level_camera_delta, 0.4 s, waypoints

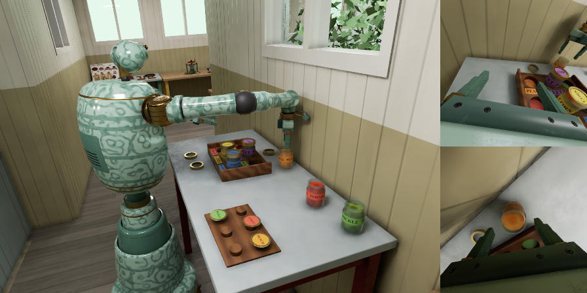R 285 532 1236, -1 100 1, -15 1 -99, 84. L -65 492 1522, 94 35 7, 8 0 -100, 100. Base. Camera 662, -2 40 92, 100 6 0

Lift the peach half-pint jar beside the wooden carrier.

R500534501500500500500 L500500500 B500500500
